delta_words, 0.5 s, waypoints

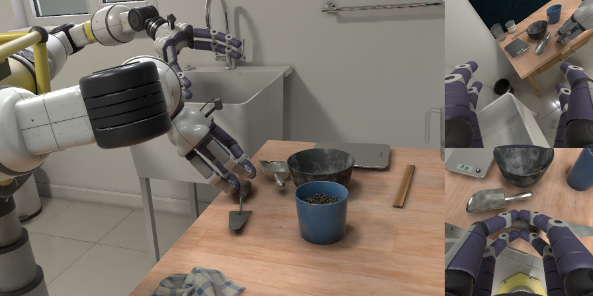R -6 538 1170, 64 77 -4, -6 0 -100, 0, tips 30 -11 235, 29 11 235, -29 12 234, -29 -11 234. L -70 336 1612, 68 49 -54, -73 37 -57, 202, tips 29 117 235, 29 -117 235, -29 -117 235, -29 117 234. Camera 583, -4 36 93, 100 10 0

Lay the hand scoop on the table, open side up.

R left 35 up 69 away 2 tipaway 0 open 75t500460500i500541500m500539500r500460500 L right 0 tipaway 0
